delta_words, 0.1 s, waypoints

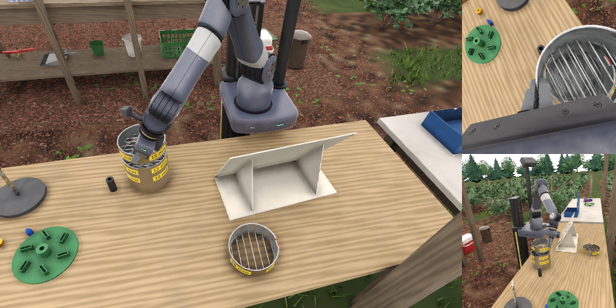R -257 644 596, -49 87 0, 1 0 100, 5. Base. Camera 835, 4 72 70, 100 -5 0

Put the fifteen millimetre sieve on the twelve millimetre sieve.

R left 5 down 6 away 5 tipaway 0 close 5 B500501500
